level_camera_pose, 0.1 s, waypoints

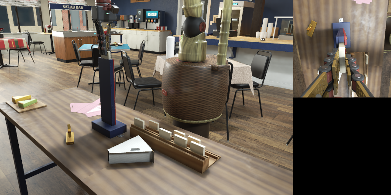R -176 125 998, 0 100 0, 70 0 71, 11. Base. Camera 511, 0 32 95, 100 -1 0
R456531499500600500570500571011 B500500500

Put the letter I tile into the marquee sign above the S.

R456533500500600500570500571000 B500499500
